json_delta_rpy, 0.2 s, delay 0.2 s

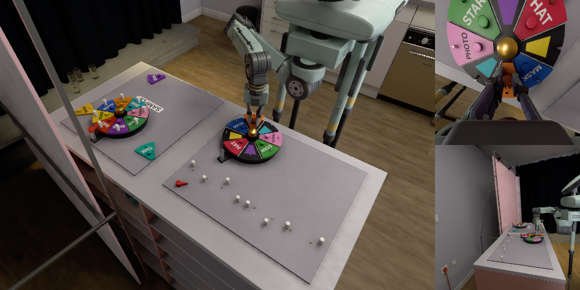R 464 -80 90, 0 0 -100, 49 -87 0, 15. Base. Camera 1235 345 855, -54 -43 -72, -61 79 -1

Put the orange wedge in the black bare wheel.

{"arm": {"position": {"x": 0.3, "y": -0.5, "z": -5.7}, "grip": 0.00}}
